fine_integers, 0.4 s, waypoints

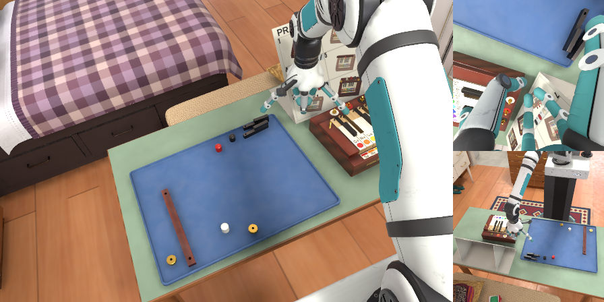R 678 -194 116, 0 0 -100, 86 -52 0, 21, tips 0 -18 147, 112 -36 129, 11 15 147, -11 15 147, -112 -36 129. Base. Camera 46 195 826, 63 -14 -77, -36 -92 -13
67802,-19393,11632,-27356,-15434,73,2057,0,-1836,14681,11231,-3622,12910,1056,1453,14706,-1093,1497,14676,-11239,-3636,12933,0,0,0

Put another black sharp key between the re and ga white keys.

72871,-9807,9501,-22561,-21810,-4,2071,0,-1845,14681,11237,-3627,12901,1041,1447,14707,-1063,1492,14718,-11165,-3632,13009,-1,-5,2
